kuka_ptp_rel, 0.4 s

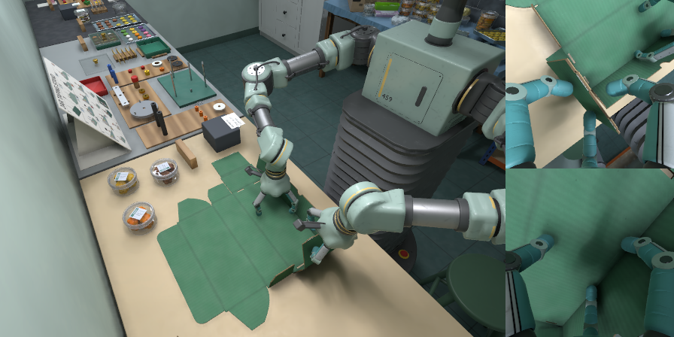R joints 81 22 -97 91 -127 97 45, 501 -79 17, -2 0 -100, -100 7 2, 98, tips 0 -59 146, 46 28 147, -48 31 147. L joints 99 37 -107 90 -89 76 -69, 536 142 131, -2 -34 -94, -6 -94 34, 46, tips 0 31 133, 27 -16 133, -27 -16 133. Torso joints 322. Base. Camera 898 381 805, -39 -58 -72, -81 58 -2

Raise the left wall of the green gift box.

R: PTP_REL {A1 0.02, A2 -0.09, A3 -0.02, A4 -0.01, A5 -0.03, A6 0.06, A7 0.07}
R: GRIP(100.6)
R: SET_thumb({thumb_x 0.0, thumb_y 1.4, thumb_z 0.4})
R: SET_index({index_x 4.1, index_y 1.6, index_z -1.1})
R: SET_middle({middle_x -2.0, middle_y -1.2, middle_z 0.0})
L: PTP_REL {A1 -0.16, A2 0.69, A3 0.13, A4 -0.07, A5 -0.10, A6 0.32, A7 -0.83}
L: GRIP(45.9)
L: SET_index({index_x 0.1, index_y 1.4, index_z 0.1})
